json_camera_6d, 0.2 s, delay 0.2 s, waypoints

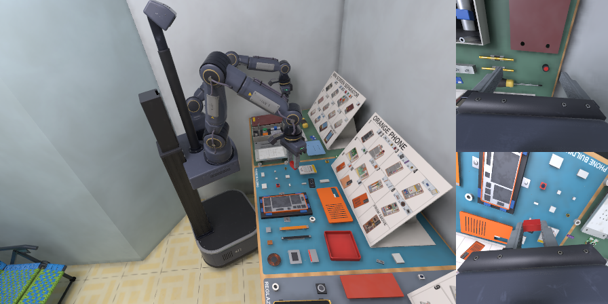R 273 44 938, 19 80 57, -37 -48 79, 33. L 370 -319 1445, 19 80 58, 4 -59 81, 110. Base. Camera 766, -19 -80 -57
{"right": {"position": [0.273, 0.044, 0.938], "rotation": [-0.908, 0.362, -0.211, -0.375, -0.479, 0.794], "gripper": 0.033}, "left": {"position": [0.370, -0.319, 1.445], "rotation": [-0.982, 0.126, 0.142, 0.040, -0.591, 0.805], "gripper": 0.110}, "base": [0.000, 0.000, 0.000]}

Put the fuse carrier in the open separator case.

{"right": {"position": [0.273, -0.024, 1.031], "rotation": [-0.944, 0.308, -0.122, -0.274, -0.519, 0.810], "gripper": 0.001}, "left": {"position": [0.370, -0.319, 1.445], "rotation": [-0.981, 0.130, 0.143, 0.040, -0.586, 0.809], "gripper": 0.110}, "base": [0.000, 0.001, 0.000]}
